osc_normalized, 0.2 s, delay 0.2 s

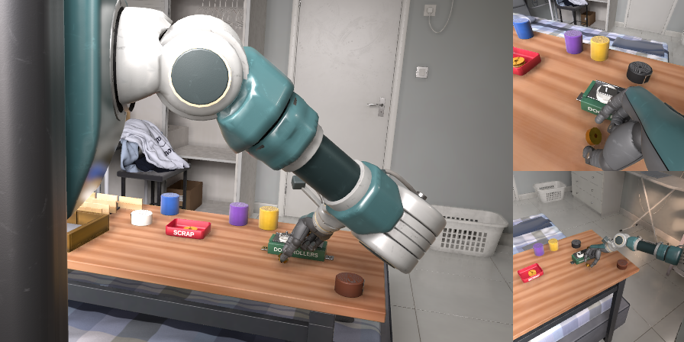R 569 -374 28, 14 53 -84, 97 -24 0, 22, tips 15 21 124, 16 72 125, 6 44 74, -10 41 66, -22 39 59. Camera -478 -177 432, 97 -11 -20, -10 -99 6

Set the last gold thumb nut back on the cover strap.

[0.000, -0.004, -0.024, 0.000, 0.000, 0.000, 0.55, 0.000, 0.000, 0.000, 0.000, 0.000, 0.000, 0.000, 0.000, 0.000, 0.000, 0.000, 0.000, 0.000, 0.000, 0.000]
